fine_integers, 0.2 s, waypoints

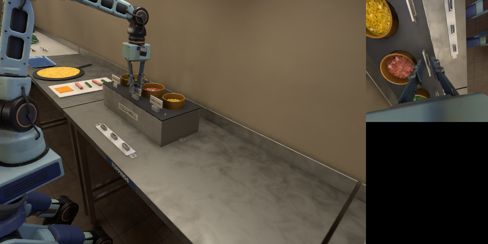R 473 -48 162, -4 1 -100, -99 16 4, 24. Base. Camera -158 -759 509, 72 51 -47, 61 -79 8
47276,-4752,16243,20130,-23763,-509,2400,0,0,0

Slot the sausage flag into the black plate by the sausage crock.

47277,-4751,16443,20146,-23762,-501,2401,2,-6,0
